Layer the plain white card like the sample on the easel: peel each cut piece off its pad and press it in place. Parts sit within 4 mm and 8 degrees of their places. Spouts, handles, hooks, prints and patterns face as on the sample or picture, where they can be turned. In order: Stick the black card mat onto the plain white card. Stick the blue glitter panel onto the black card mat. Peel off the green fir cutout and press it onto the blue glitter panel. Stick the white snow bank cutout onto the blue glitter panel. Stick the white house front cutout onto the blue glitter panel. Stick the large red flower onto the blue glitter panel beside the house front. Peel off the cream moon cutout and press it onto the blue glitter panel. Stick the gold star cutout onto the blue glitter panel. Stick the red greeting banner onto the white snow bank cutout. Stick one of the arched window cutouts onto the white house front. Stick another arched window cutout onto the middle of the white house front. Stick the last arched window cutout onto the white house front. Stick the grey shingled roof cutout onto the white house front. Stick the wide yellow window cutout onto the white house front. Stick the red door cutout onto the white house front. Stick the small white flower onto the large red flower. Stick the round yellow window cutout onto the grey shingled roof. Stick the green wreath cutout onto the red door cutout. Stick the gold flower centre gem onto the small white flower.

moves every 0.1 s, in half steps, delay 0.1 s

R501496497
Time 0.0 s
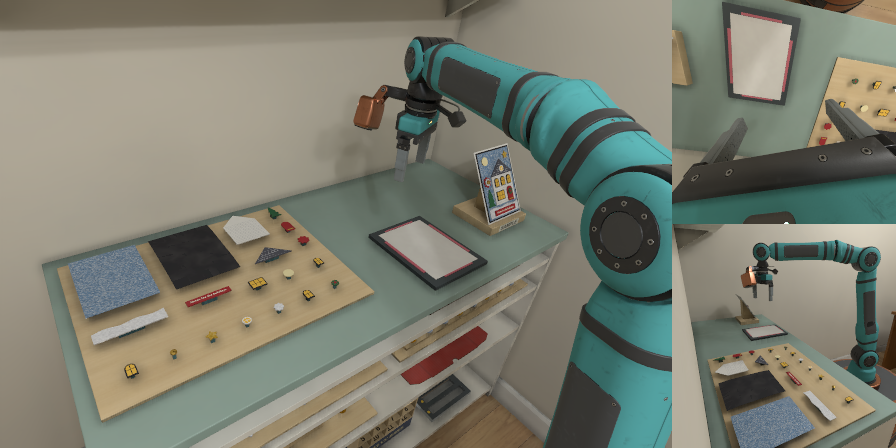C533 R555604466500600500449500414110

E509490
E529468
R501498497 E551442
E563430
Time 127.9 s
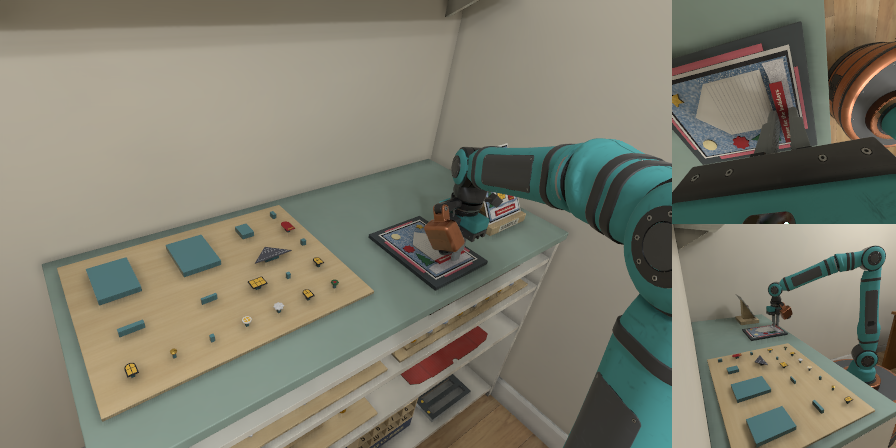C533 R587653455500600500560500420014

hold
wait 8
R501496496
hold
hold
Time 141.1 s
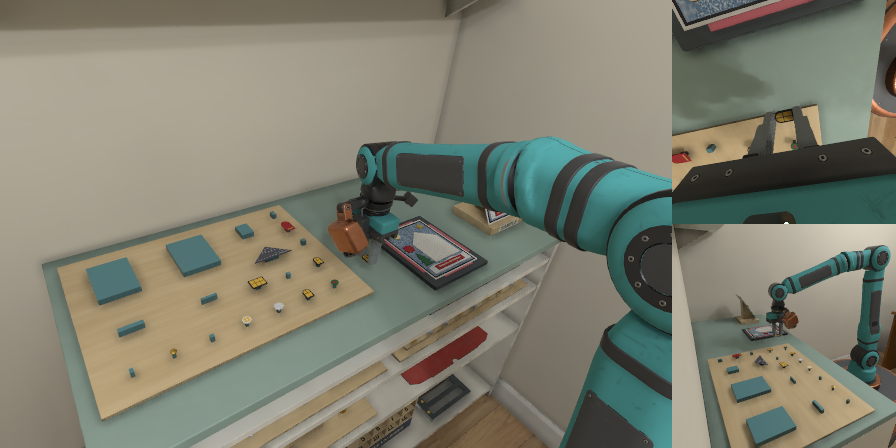C533 R537649443500600500560500420025

R615502584
R614508585
R610514583
R601516576
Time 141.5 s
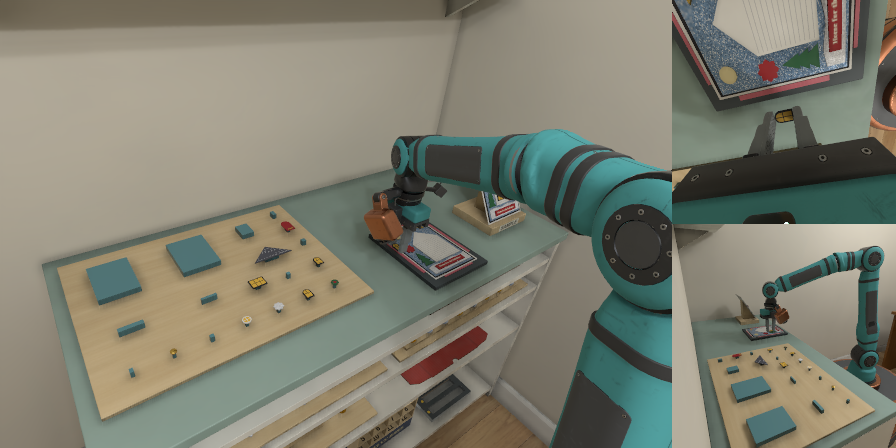C533 R556650457500600500560500420025

R588516566
R568514549
R549510534
R528504519
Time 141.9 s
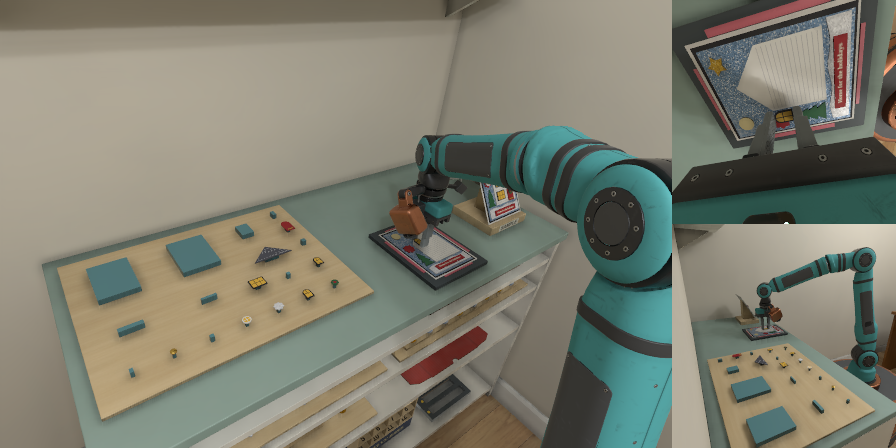C533 R570653468500600500560500420025

R514500508
hold
hold
hold
hold
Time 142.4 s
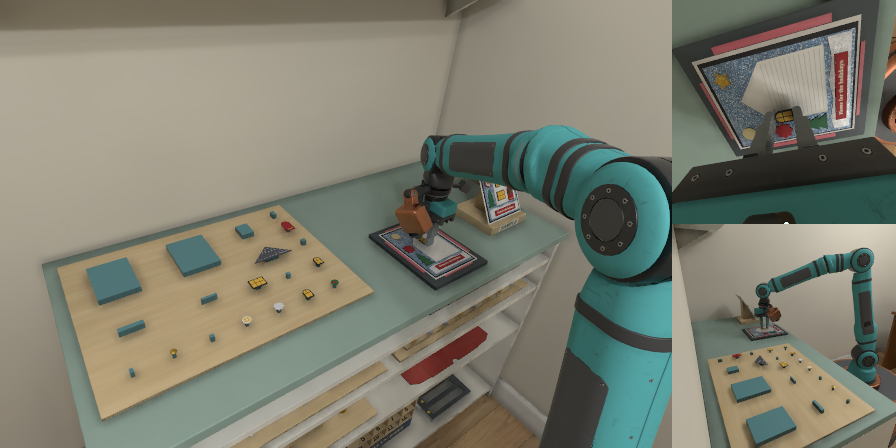C533 R572653469500600500560500420025

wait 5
R500496497
R498496496
hold
hold
hold
R502508497
R502518497
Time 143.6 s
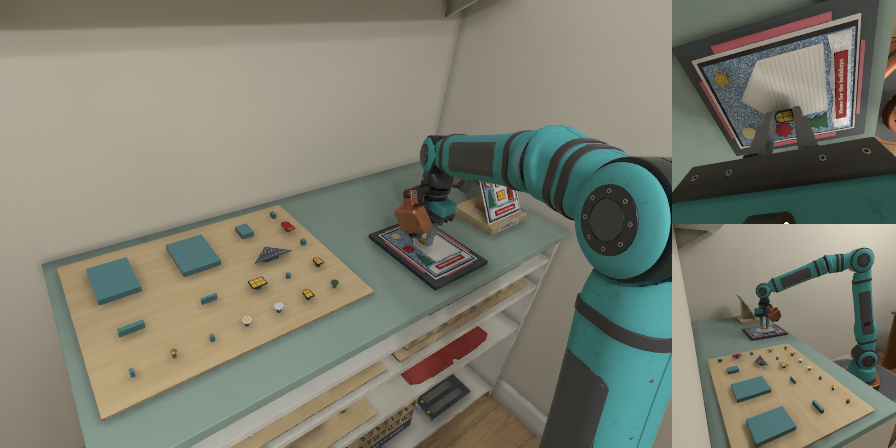C533 R572653469500600500560500420025

R504522498
R504518498
R501510498
hold
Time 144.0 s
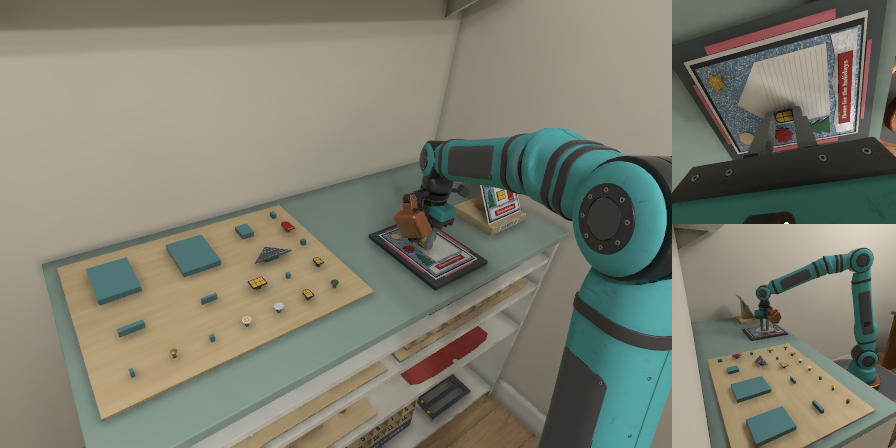C533 R572657469500600500560500420025

hold
R501498498500500500503
hold
hold
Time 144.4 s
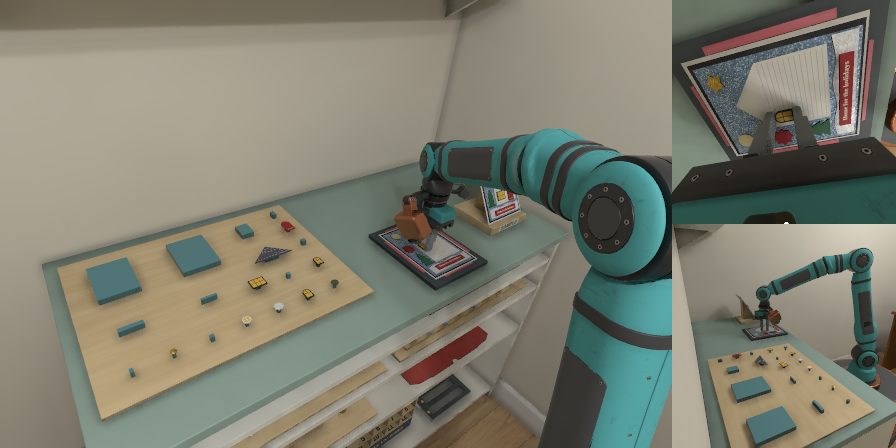C533 R572657469500600500560500420028

R501490498
R500482497
R500480497
R498486496
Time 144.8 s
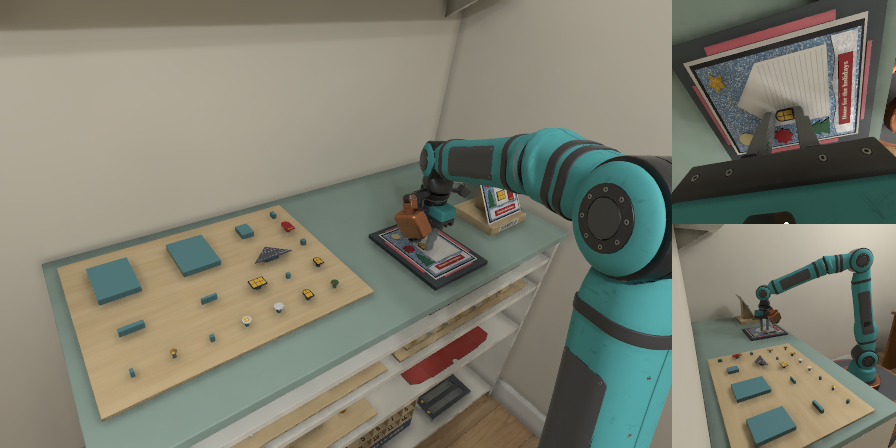C533 R572656469500600500560500420028

hold
hold
R500496497500500500472
hold
hold
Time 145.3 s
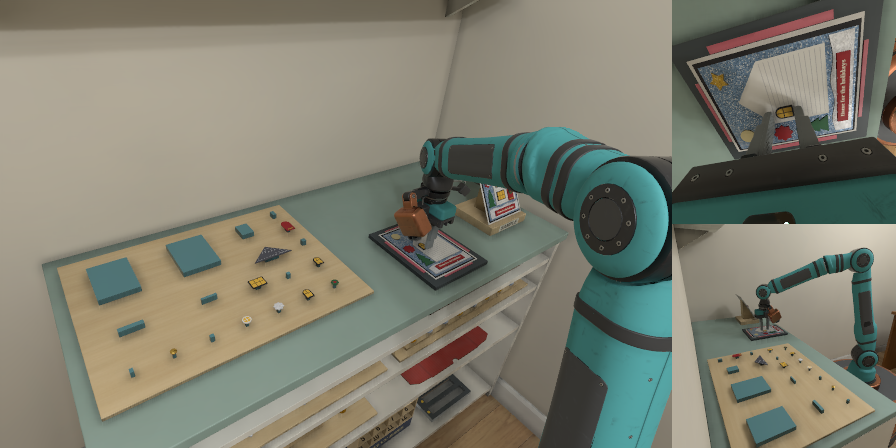C533 R572655469500600500560500420028

R501498498
hold
hold
R501502498
R500510497
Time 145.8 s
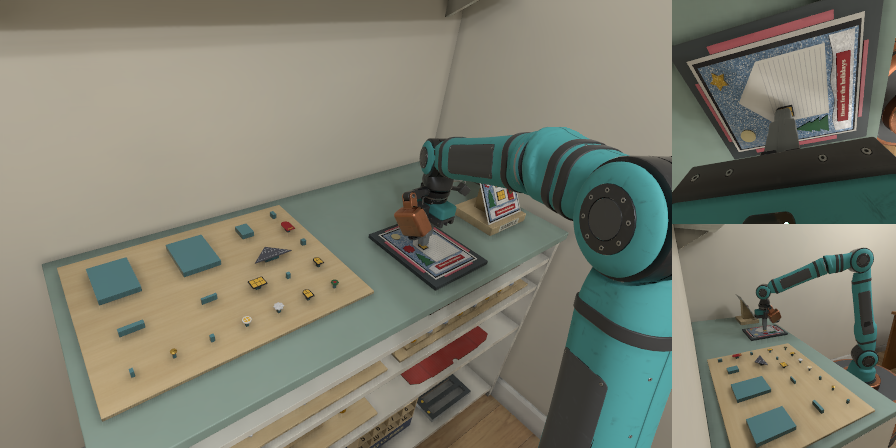C533 R572655469500600500560499420000

R500514497
hold
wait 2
R501496498
R500488497
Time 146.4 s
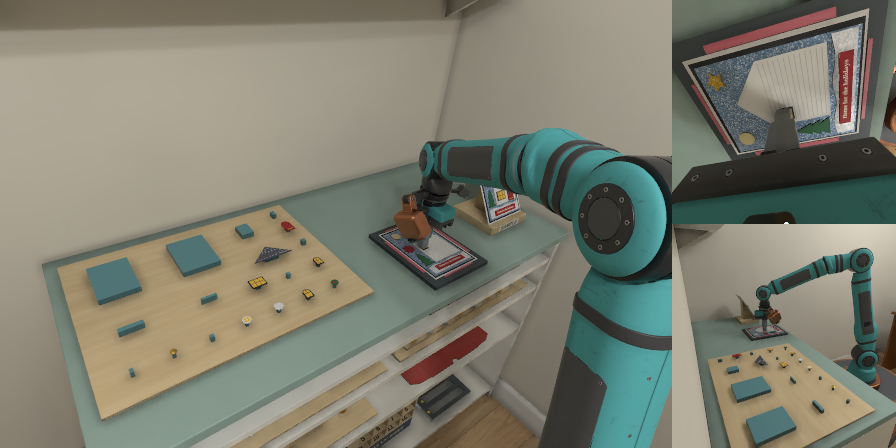C533 R572657469500600500560499420000

R493470492
R482452484502500501538
R461452466
R441462451
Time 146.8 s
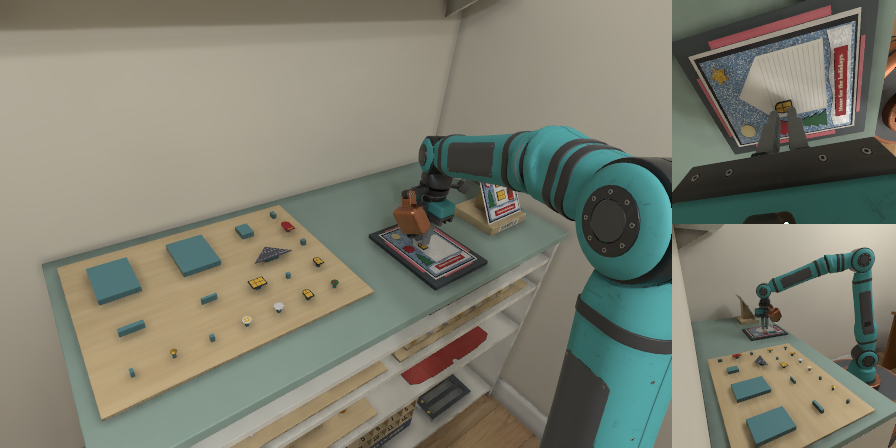C533 R569651467500600500560500420033

R420478436
R408488427
R399494421
R396496418
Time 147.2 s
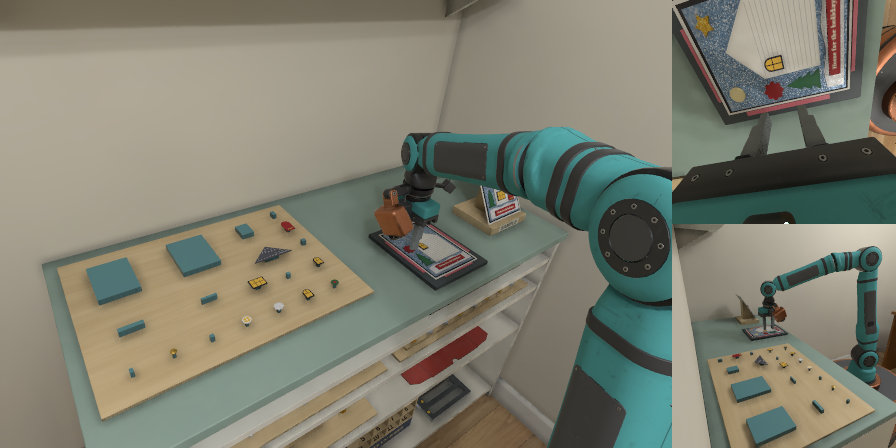C533 R557649458500600500560500420038

R396496418
R396498418
R396498419
R396498419499498502500
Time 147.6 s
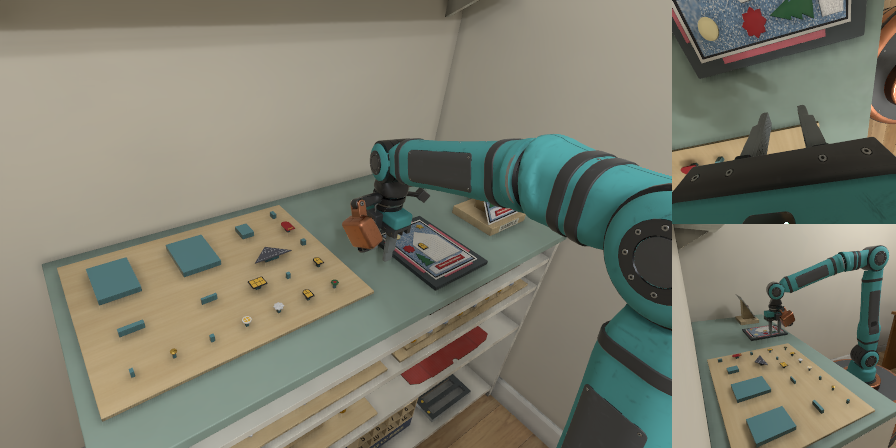C533 R540649445501600501560500420038

R397498417
R396498418
R395502417
R396504419
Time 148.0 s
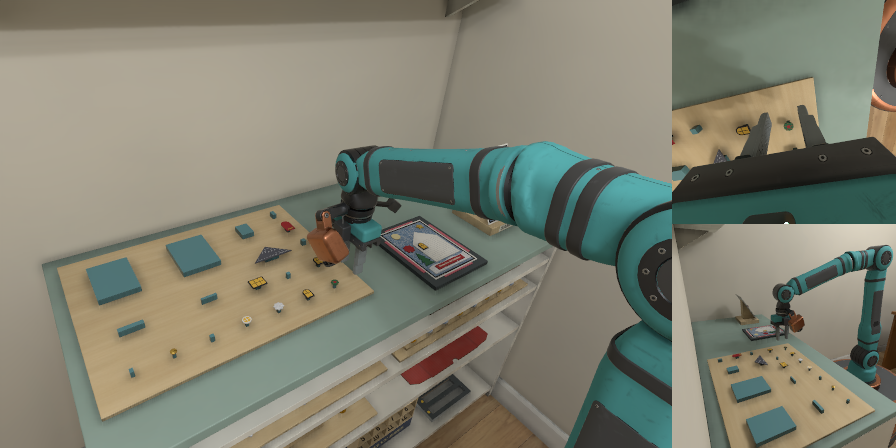C533 R521649430501600500560500420038

R406506425
R418506436
R439504452
R456502465
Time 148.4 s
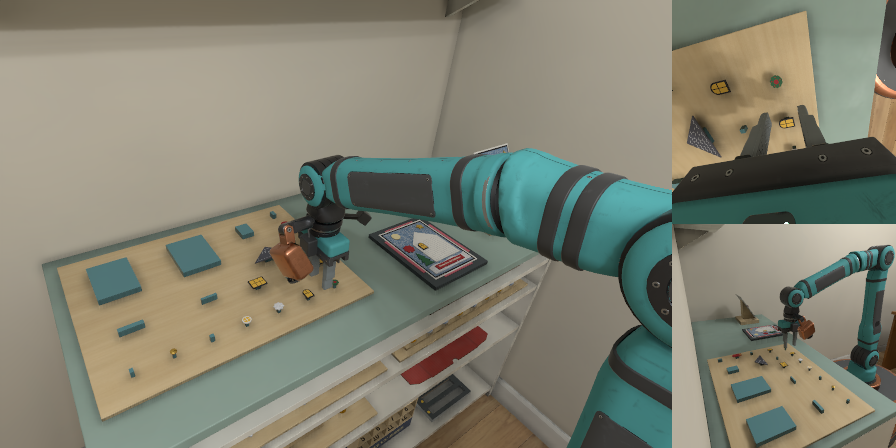C533 R507650419501600500560500420038

R476500479
R488500489
hold
hold
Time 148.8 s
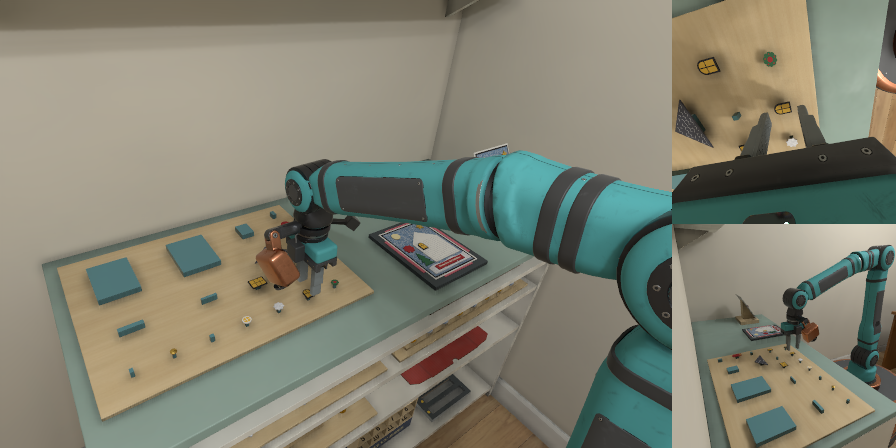C533 R504651417500600500560500420038

hold
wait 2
R500512500
R499526502
R499532502
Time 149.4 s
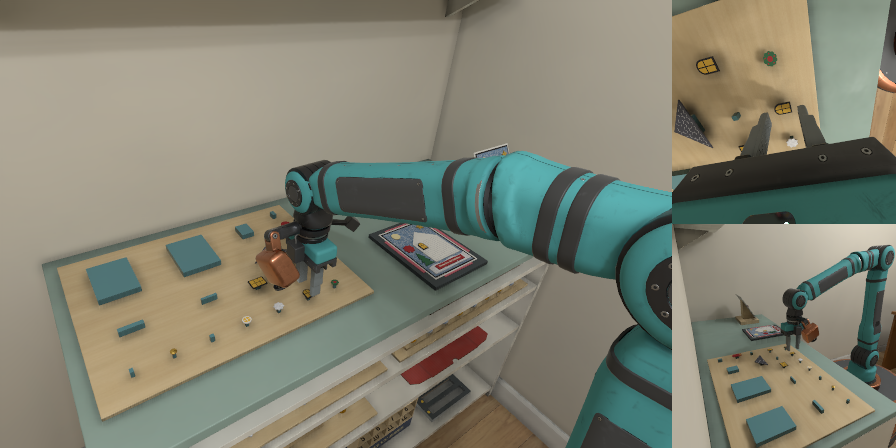C533 R503652417500600500560500420038

R500528500
R500516500
hold
hold
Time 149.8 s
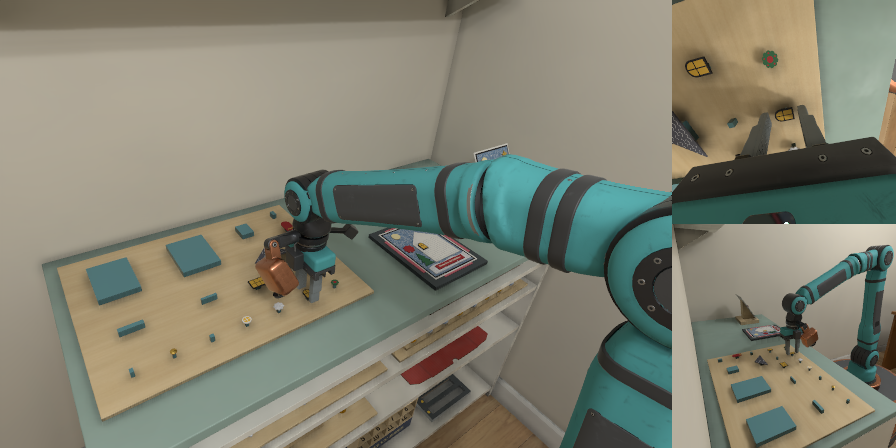C533 R503656417500600500560500420038

hold
R500498497500500500486
hold
hold
R501498498500500500497
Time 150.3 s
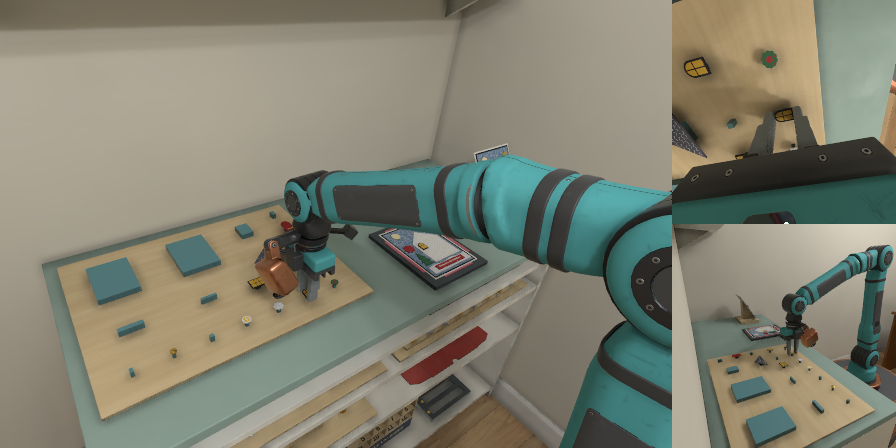C533 R503656417500600500560500420025

R501496498
R501492498
R503484500
R509468504
R522456514
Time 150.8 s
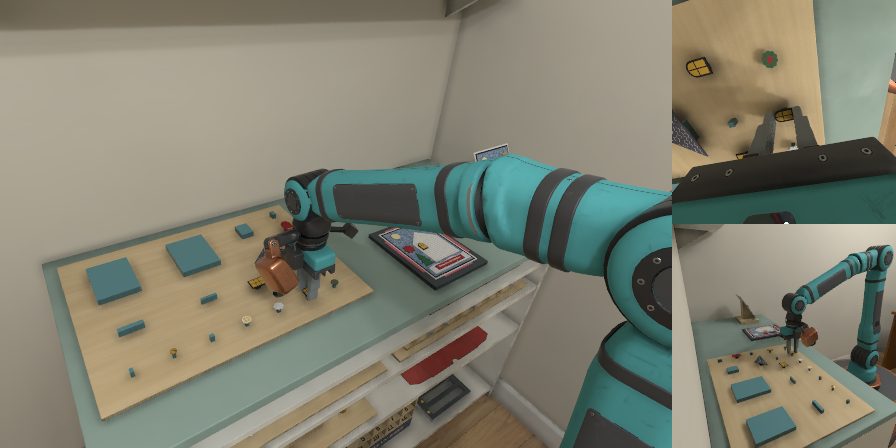C533 R503654418500600500560500420025

R543458530
R565468547
R587480564
R602490575
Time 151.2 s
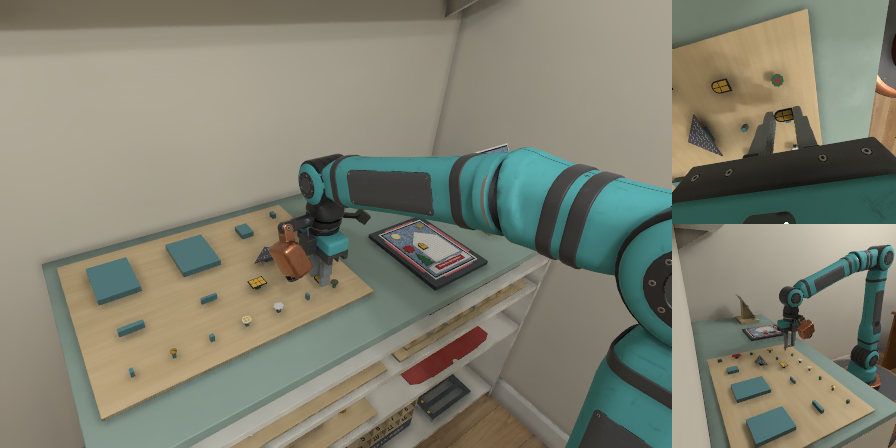C533 R512649424500600500560500420025

R611494579
R614498582
R615498583
R615498583
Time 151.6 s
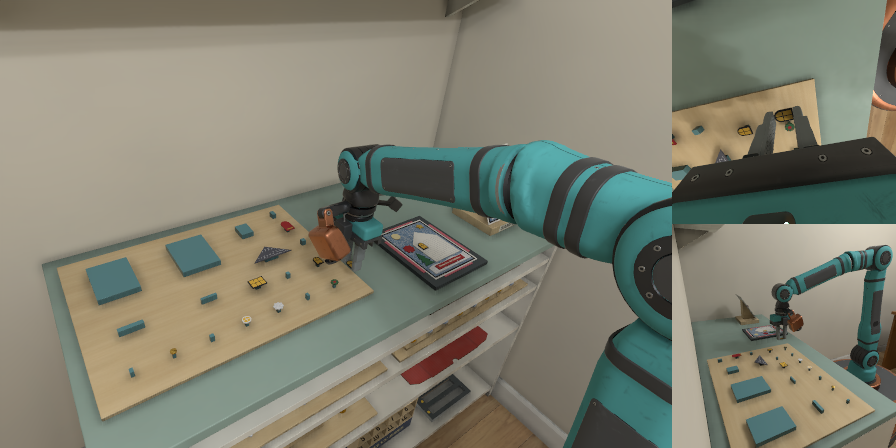C533 R528649436499600499560500420025

R615498583
R615498583
R615500583
R617504584
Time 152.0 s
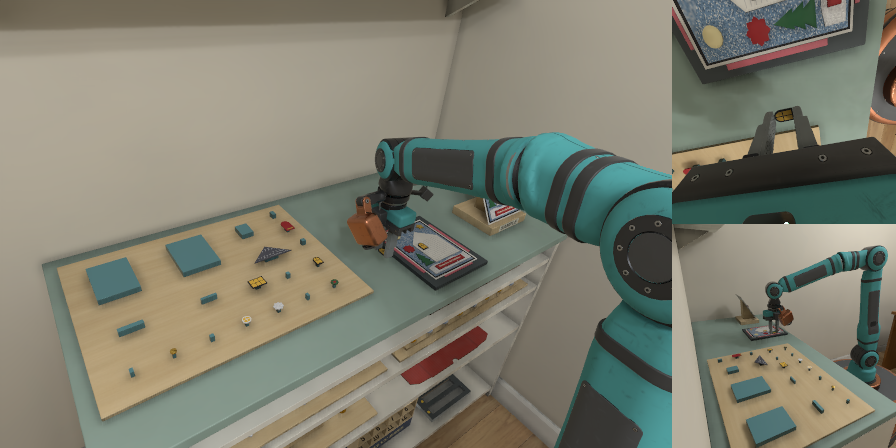C533 R549649452499600499560500420025

R615510583
R614514582
R603516576501502498500
R590516566
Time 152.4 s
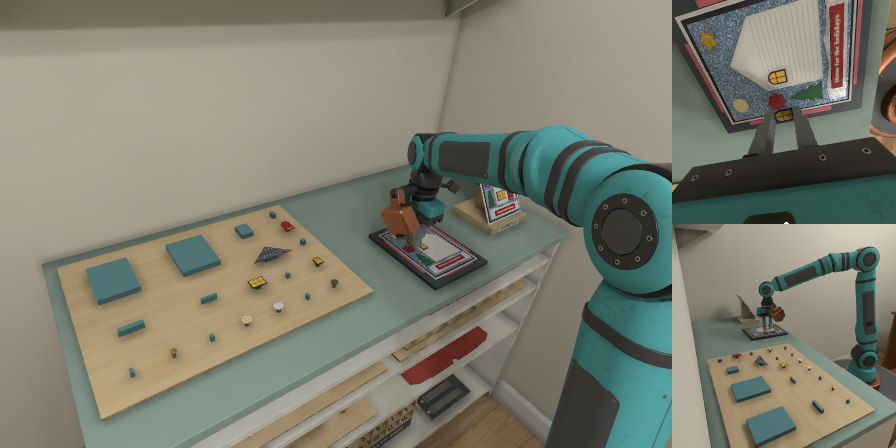C533 R567651466499600499560500420025

R568514549
R548510533
R528504519
hold
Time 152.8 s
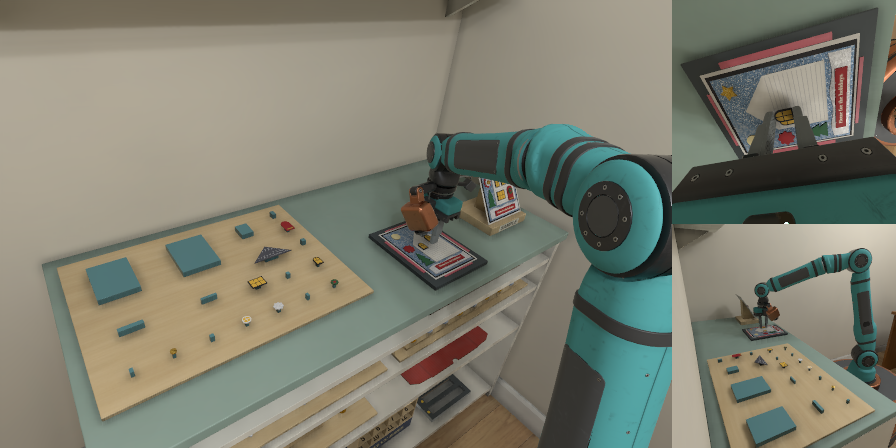C533 R576653472500600499560500420025

hold
hold
hold
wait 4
R502508497
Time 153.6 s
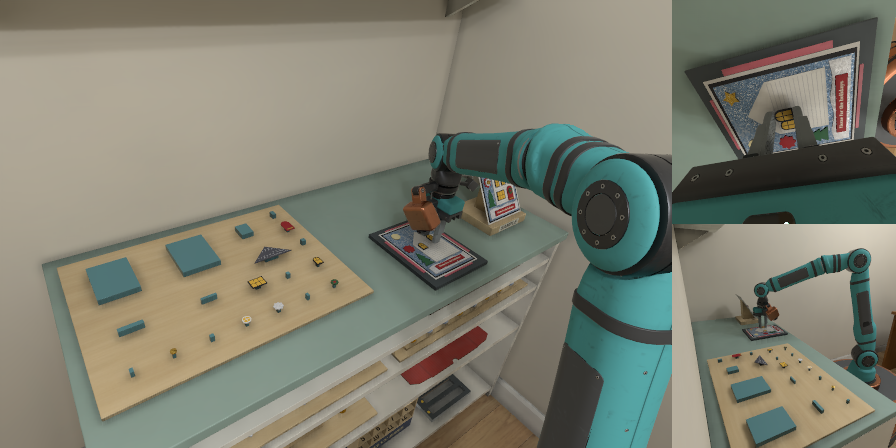C533 R577653473500600500560500420025

R504516498
R504522498
R503518500
hold
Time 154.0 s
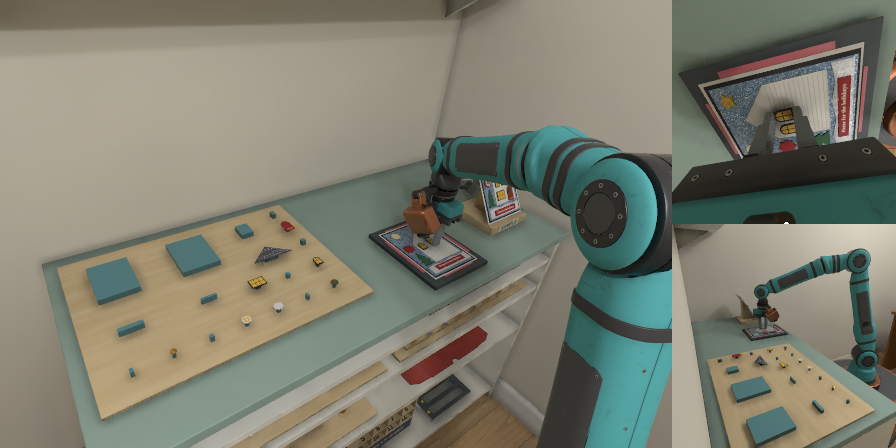C533 R578656473500600500560500420025

hold
hold
R501498498500500500503
hold
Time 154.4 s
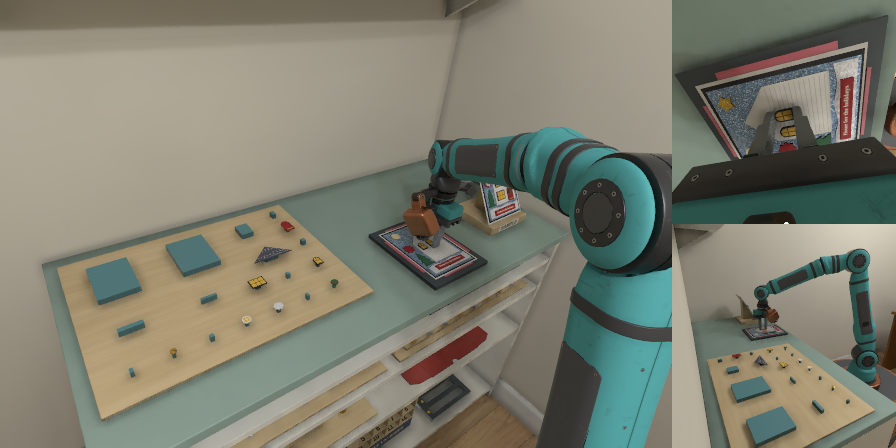C533 R578657473500600500560500420028

R501496498
R501488498
R500480497
R500480497
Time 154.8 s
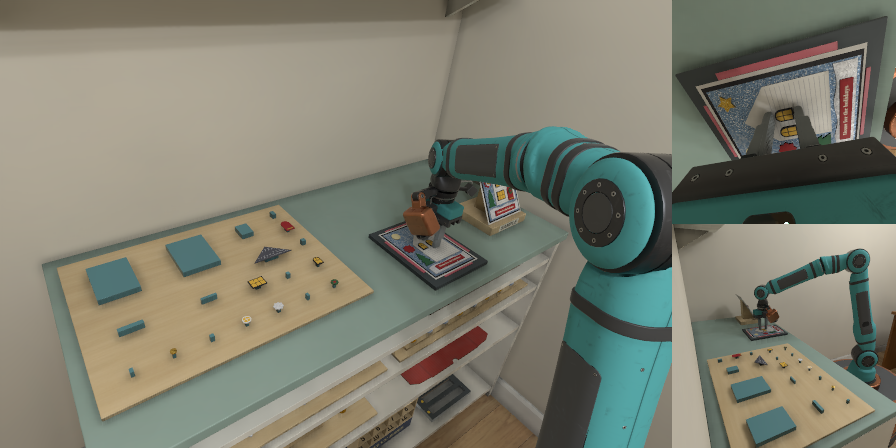C533 R578656473500600500560500420028

hold
hold
hold
R501498498500500500472
hold
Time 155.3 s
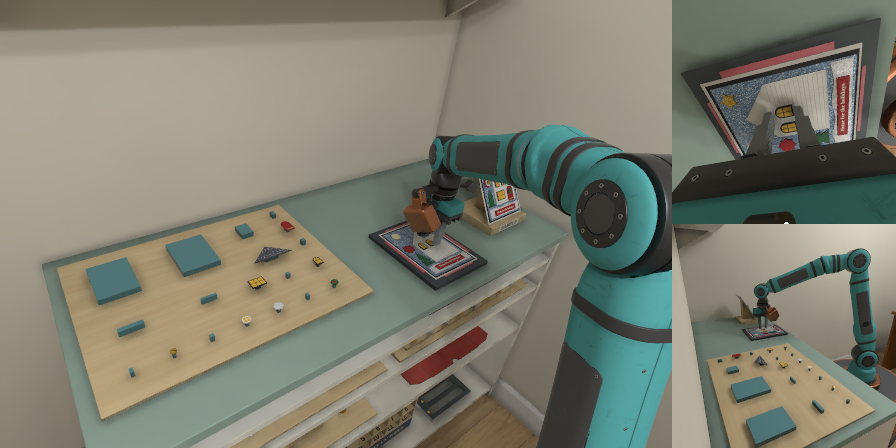C533 R578655473500600500560500420028

hold
hold
R500502497
R500510497
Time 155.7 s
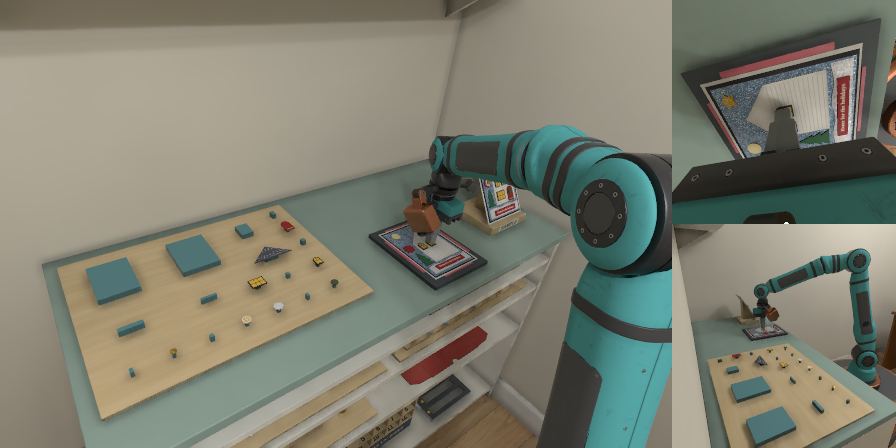C533 R578655473500600499560500420000

R500514497
R501510498
hold
hold
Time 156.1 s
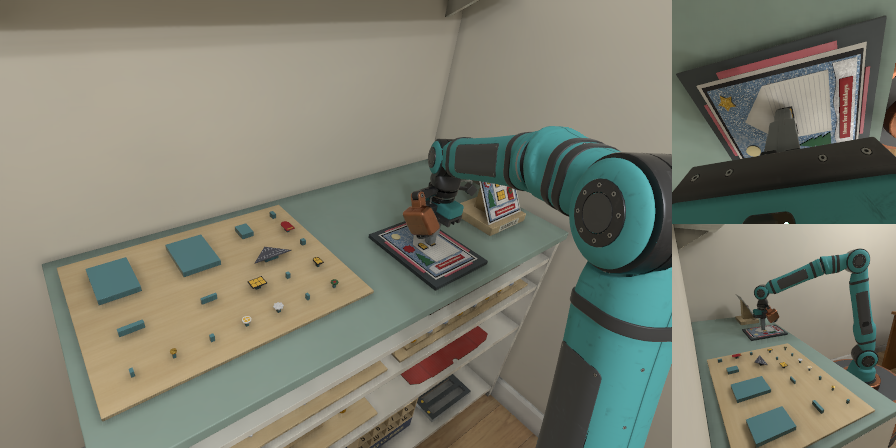C533 R578657473500600500560500420000

R501496498
R500486497
R492468494
R478452489502500501538
R454452478
R431464469
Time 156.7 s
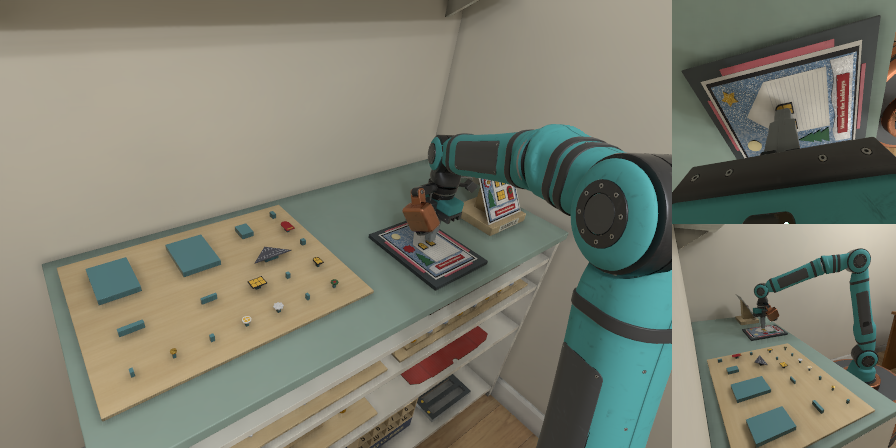C533 R576652473500600500560500420010

R405478460
R390488453
R381494449500498500500
R379496448
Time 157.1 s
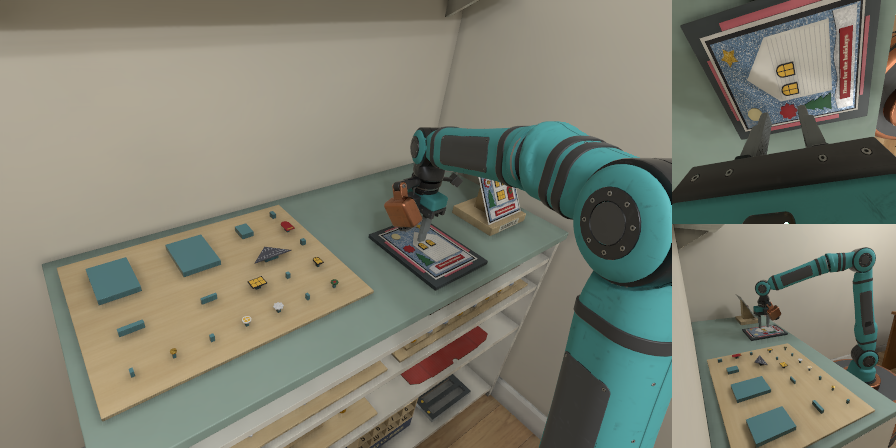C533 R560649466500600500560500420038

R378496449
R378496449
R378498449
R377500448
